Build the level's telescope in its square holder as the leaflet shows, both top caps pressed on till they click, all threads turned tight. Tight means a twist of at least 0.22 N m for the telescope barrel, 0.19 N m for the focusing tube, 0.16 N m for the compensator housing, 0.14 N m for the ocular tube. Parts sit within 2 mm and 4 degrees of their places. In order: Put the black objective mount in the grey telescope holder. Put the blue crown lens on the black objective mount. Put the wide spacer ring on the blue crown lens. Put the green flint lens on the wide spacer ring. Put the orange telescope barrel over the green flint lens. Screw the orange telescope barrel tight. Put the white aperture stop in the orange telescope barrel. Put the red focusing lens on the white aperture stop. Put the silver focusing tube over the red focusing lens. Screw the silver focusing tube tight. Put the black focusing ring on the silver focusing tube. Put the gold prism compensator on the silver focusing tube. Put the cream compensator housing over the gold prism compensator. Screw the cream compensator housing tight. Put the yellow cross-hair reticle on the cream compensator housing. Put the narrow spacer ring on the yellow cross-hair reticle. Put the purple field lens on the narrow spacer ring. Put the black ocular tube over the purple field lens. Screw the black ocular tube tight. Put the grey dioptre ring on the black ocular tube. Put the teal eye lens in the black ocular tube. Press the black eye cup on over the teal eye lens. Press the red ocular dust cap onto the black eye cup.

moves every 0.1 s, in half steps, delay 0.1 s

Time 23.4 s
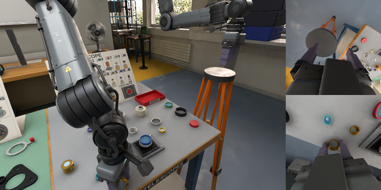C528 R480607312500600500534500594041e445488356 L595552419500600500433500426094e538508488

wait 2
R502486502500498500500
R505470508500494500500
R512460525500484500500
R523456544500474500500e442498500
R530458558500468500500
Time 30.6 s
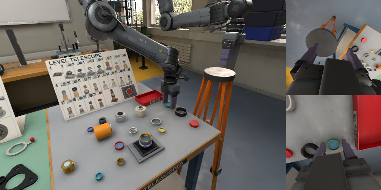C528 R530607415500600500453500588056e465503387 L595552419500600500433500426094e538508488

R500500500500500500482
hold
hold
hold
hold
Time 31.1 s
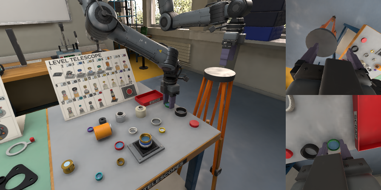C528 R530607415500600500453500588041e465503387 L595552419500600500433500426094e538508488

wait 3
R500482498
R497464492
R484454465
R470452440500502500500
R461460417
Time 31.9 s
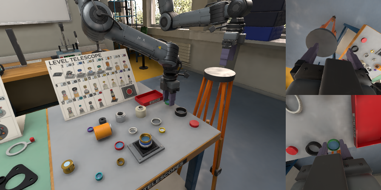C528 R528599410500600500453500589041e458502380 L595552419500600500433500426094e538508488

R456470405e447484451
R454478401e447482453
R452484401500500502500
R452486401
R454486401500502500500
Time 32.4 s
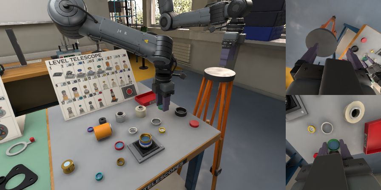C528 R515592384500600500454500589041e444496366 L595552419500600500433500426094e538508488

R452486399
R454486401
R456488403e464472470
R458490411
R465494428
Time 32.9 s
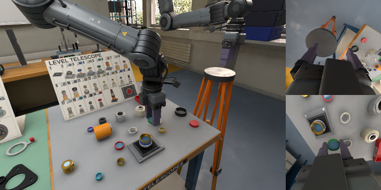C528 R503588357500600500455500589041e433488356 L595552419500600500433500426094e538508488

R474498442
R484504465
R493508484
R498506496
hold
